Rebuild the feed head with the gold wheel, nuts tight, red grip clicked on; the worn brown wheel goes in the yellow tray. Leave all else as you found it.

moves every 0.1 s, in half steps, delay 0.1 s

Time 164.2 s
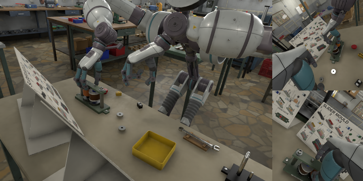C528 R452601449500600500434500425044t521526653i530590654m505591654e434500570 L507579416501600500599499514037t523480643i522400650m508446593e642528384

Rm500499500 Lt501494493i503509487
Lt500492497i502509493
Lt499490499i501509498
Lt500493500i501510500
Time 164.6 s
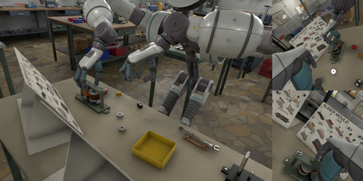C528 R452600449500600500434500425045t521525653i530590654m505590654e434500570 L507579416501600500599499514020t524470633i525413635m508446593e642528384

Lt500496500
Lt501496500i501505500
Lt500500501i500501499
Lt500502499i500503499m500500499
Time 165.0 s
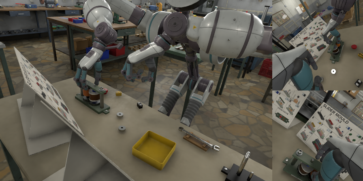C528 R452600449500600500434500425045t521525653i530590654m505590654e434500570 L507579416501600500599499514011t524465634i526421635m508446593e642528384

Lt500502500i500502500m500500501
Lt500498500m500500501
Lt500496500
Lt500495500i500501500
Lt500500499
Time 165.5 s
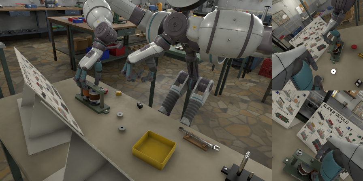C528 R452600449500600500434500425045t521525653i530590654m505590654e434500570 L507579416501600500599499514008t524463633i526422635m508446593e642528384

Lt500498499i501504499m500500498
Lt500499500i500501500m500499500
Lt500499500i500501500
Lt500499501i500498501m500500501
R500494500 Lt500499500i500499500
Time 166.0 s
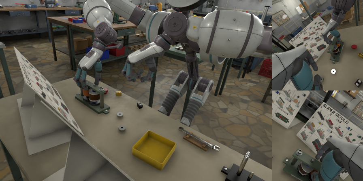C528 R452600449500600500434500425045t521525653i530590654m505590654e434500570 L507579416501600500599499514006t524461633i527424635m508445593e642528384

R500484500
R500468500
R500450500
R496440509
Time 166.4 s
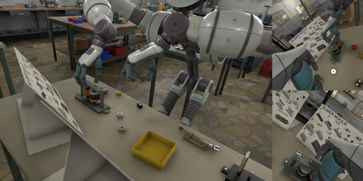C528 R452594449500600500434500425045t521525653i530590654m505590654e435497572 L507579416501600500599499514006t524461633i527424635m508446593e642528384

R484440528500496500500
R469454554500494500500e502512588
R454472578500492500500e497536612
R447488590500490500500e496554626
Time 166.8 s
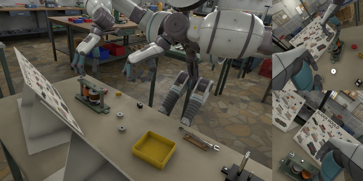C528 R448585457499600500436500423045t521525653i530590654m505590654e436496583 L507579416500600500599500514006t524461633i527424635m508446593e642528384

R446492594500488500500
R446494594502490500500
R445492592502490500500
R447492592502490500500
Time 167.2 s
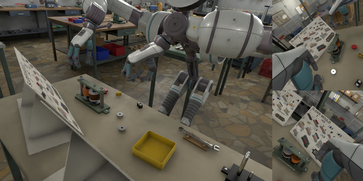C528 R434582479499600500443499418045t521525653i530590654m505590654e438513616 L507579416500600500599500514006t524461633i527424635m508446593e642528384

R446492594502490500500
R444492595502488500500 L493500504
R443492593502488500500 L483502508
R443492593502490500500 L463506517
